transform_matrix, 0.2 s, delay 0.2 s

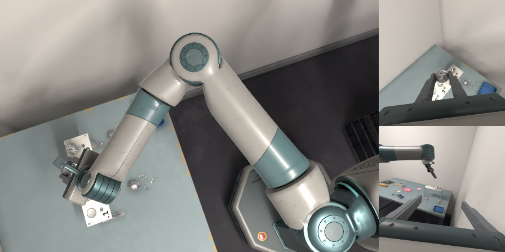R 686 -30 524, -14 95 -27, 99 14 -1, 128. L 458 737 376, 43 42 -80, 70 -72 0, 41. Camera 232 466 1349, 20 -9 -98, -42 -91 0
right matrix: -0.028 0.990 -0.138 0.686 0.264 0.141 0.954 -0.030 0.964 -0.010 -0.265 0.524; gripper: 0.128
left matrix: 0.573 0.697 0.431 0.458 0.554 -0.717 0.423 0.737 0.604 -0.004 -0.797 0.376; gripper: 0.041

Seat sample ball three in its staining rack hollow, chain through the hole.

right matrix: -0.029 0.990 -0.138 0.686 0.263 0.141 0.954 -0.030 0.964 -0.009 -0.265 0.524
left matrix: 0.573 0.697 0.431 0.462 0.553 -0.717 0.423 0.739 0.604 -0.004 -0.797 0.369; gripper: 0.034
